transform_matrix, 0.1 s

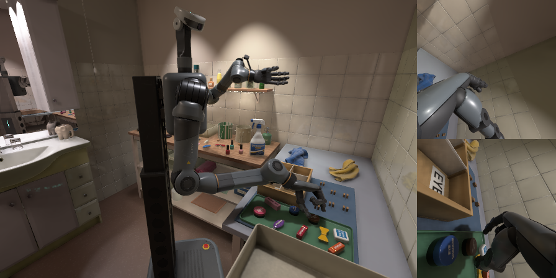R 517 -344 63, 22 -57 -79, 97 5 23, 33, tips 17 12 124, 27 80 125, 6 44 75, -13 40 67. L 532 66 568, 59 -79 14, -79 -54 30, 96, tips 17 13 122, 29 -106 123, 6 -107 125, -18 -107 121. Base. Camera 32 -875 552, 13 94 -32, 99 -14 -1
right matrix: 0.090 0.971 0.221 0.517 0.820 0.054 -0.570 -0.344 -0.566 0.233 -0.791 0.063; gripper: 0.033; thumb: 0.017 0.012 0.124; index: 0.027 0.080 0.125; middle: 0.006 0.044 0.075; ring: -0.013 0.040 0.067
left matrix: 0.164 -0.787 0.594 0.532 0.288 -0.538 -0.792 0.066 0.943 0.301 0.138 0.568; gripper: 0.096; thumb: 0.017 0.013 0.122; index: 0.029 -0.106 0.123; middle: 0.006 -0.107 0.125; ring: -0.018 -0.107 0.121
base: 0.000 0.000 0.000

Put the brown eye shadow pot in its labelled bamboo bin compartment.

right matrix: 0.089 0.971 0.220 0.515 0.819 0.054 -0.571 -0.345 -0.566 0.231 -0.791 0.047; index: 0.026 0.080 0.125; middle: 0.006 0.043 0.075
